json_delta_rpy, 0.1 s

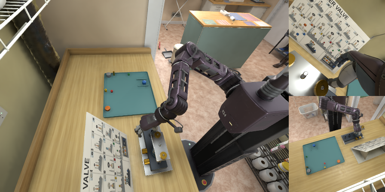R 553 30 160, 0 0 -100, 100 4 0, 44, tips 14 11 105, 20 68 105, 5 68 105, -8 34 55, -18 34 49. Base. Camera 656 282 723, -17 -63 -76, -98 16 9

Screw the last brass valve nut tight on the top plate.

{"arm": {"position": {"x": -9.3, "y": -3.4, "z": -0.1}}}
